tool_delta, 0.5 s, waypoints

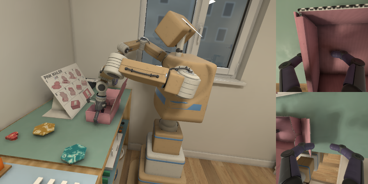R -161 395 1092, -11 98 -19, 12 20 97, 38, tips 0 -27 130, 0 28 131. L -204 515 746, -10 99 -4, 11 5 99, 44, tips 0 31 130, 0 -30 131. Base. Camera 530, 3 37 93, 100 -8 0

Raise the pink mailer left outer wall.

R495523569511500499488t500505499i500491499 L497498510503500500505t500506506i500500500 B500500500
